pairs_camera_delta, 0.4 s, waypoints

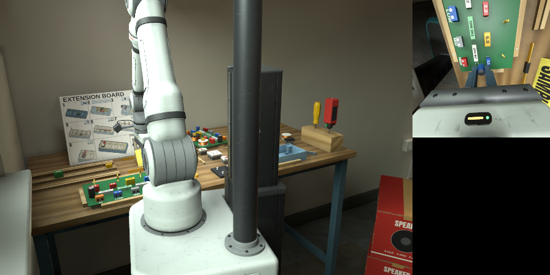R -207 94 1202, 2 95 30, -43 -26 87, 17. Base. Camera 544, -2 -95 -31

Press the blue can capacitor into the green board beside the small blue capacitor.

position x=+21 y=+28 z=+2 rotation rx=+0.0 ry=+0.1 rz=-0.4 grip=-17 | base forward=+0 left=+0 turn_left=+0.0
